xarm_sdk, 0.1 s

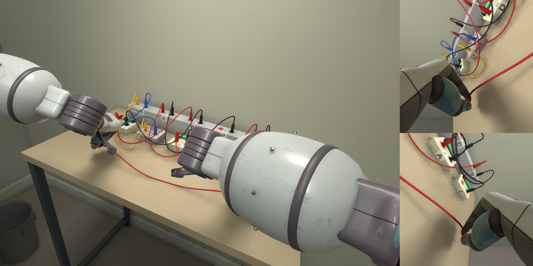R 736 -314 58, 5 -56 -83, 99 -7 10, 0, tips 19 45 153, 24 70 155, 9 56 79. L 736 216 55, 6 55 -83, -99 -6 -11, 0, tips 18 -47 153, 25 -72 157, 9 -56 78. Base. Camera 260 -314 483, 82 30 -48, 40 -91 11
right.set_servo_cartesian([736.1, -313.6, 57.9, 173.1, 33.6, 82.4])
right.set_gripper_position(0)
right.move_thumb(18.9, 44.9, 153.3)
right.move_index(24.2, 70.4, 155.5)
right.move_middle(9.0, 56.1, 78.6)
left.set_servo_cartesian([735.9, 215.6, 54.6, -172.4, 32.7, -82.1])
left.set_gripper_position(0)
left.move_thumb(18.0, -47.3, 153.5)
left.move_index(25.0, -72.2, 156.7)
left.move_middle(8.7, -55.9, 78.3)
base.move(0.0, 0.0, 0.0)

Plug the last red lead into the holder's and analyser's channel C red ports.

right.set_servo_cartesian([737.2, -310.2, 84.7, 175.1, 20.1, 83.6])
right.move_thumb(21.9, 58.9, 148.8)
right.move_index(26.2, 56.4, 150.9)
right.move_middle(9.0, 56.1, 78.5)
left.set_servo_cartesian([735.8, 199.3, 81.5, -174.9, 19.2, -83.2])
left.move_thumb(22.5, -64.3, 148.0)
left.move_index(27.4, -53.1, 150.1)
left.move_middle(8.8, -55.4, 78.6)
base.move(0.1, 0.0, 0.0)
